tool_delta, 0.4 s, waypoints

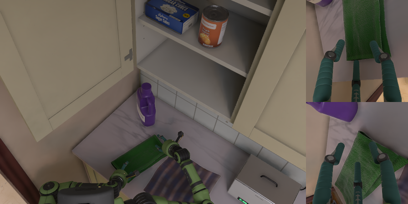R 75 1451 860, -43 58 70, 89 41 21, 55. L -110 1450 689, 20 63 75, 76 38 -53, 57. Camera 1534, 2 79 62, 100 -2 0

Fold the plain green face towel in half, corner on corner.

R500500500 L482516519518489484497
